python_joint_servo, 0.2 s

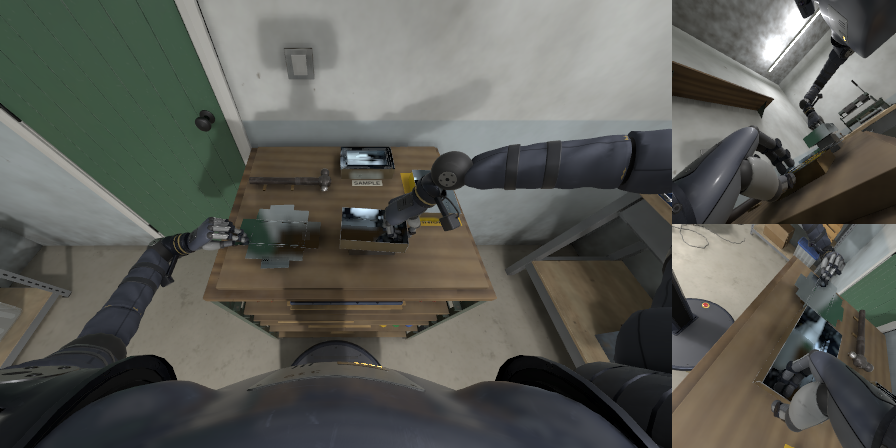R joints 103 47 -126 112 -81 45 151, 436 -179 98, -2 -30 -95, 8 95 -30, 10, tips 15 32 124, 24 56 123, 5 57 123, -10 43 57, -22 41 51. L joints 11 38 -11 60 143 -94 -109, 446 275 54, 18 -89 -43, -9 42 -90, 5, tips 15 -37 124, 24 -57 125, 6 -56 125, -10 -40 66, -22 -40 59. Torso joints 796. Base. Head 0 56. Camera 121 0 616, 56 0 -83, 0 -100 0
right.servo_j([1.797, 0.827, -2.192, 1.958, -1.414, 0.784, 2.628])
right.gripper.move(0.010)
right.move_thumb(0.015, 0.032, 0.124)
right.move_index(0.024, 0.056, 0.123)
right.move_middle(0.005, 0.057, 0.123)
right.move_ring(-0.010, 0.043, 0.057)
right.move_little(-0.022, 0.041, 0.051)
left.servo_j([0.184, 0.664, -0.192, 1.039, 2.498, -1.632, -1.910])
left.gripper.move(0.005)
left.move_thumb(0.015, -0.037, 0.124)
left.move_index(0.024, -0.057, 0.125)
left.move_middle(0.006, -0.056, 0.125)
left.move_ring(-0.010, -0.040, 0.066)
left.move_little(-0.022, -0.040, 0.059)
torso.move(0.796)
base.move(0.000, 0.000, 0.000)
head.move(0.001, 0.977)

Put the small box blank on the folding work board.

right.servo_j([1.808, 0.845, -2.126, 1.933, -1.266, 0.886, 2.403])
right.gripper.move(0.017)
right.move_thumb(0.015, 0.029, 0.124)
right.move_index(0.024, 0.063, 0.125)
right.move_middle(0.006, 0.062, 0.125)
right.move_ring(-0.010, 0.041, 0.063)
right.move_little(-0.021, 0.039, 0.056)
left.servo_j([0.188, 0.647, -0.179, 1.020, 2.526, -1.662, -1.908])
left.gripper.move(0.004)
left.move_thumb(0.015, -0.035, 0.124)
left.move_index(0.024, -0.052, 0.125)
left.move_middle(0.007, -0.056, 0.125)
left.move_little(-0.021, -0.040, 0.059)
head.move(0.003, 0.976)
